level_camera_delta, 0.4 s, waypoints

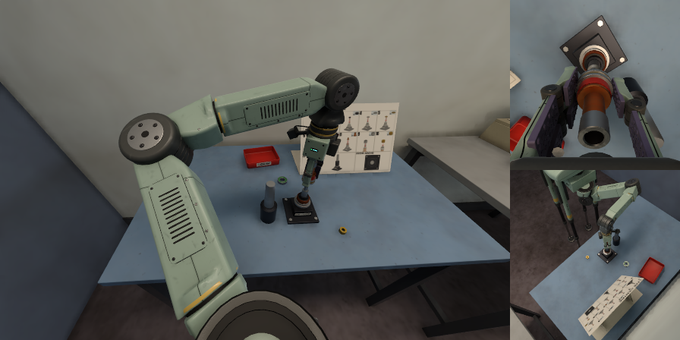R 164 353 372, 0 100 0, -52 0 -85, 38. Base. Camera 1328, 0 66 75, 100 0 0

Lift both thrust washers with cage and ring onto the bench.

R502460500500500500462 B500500500
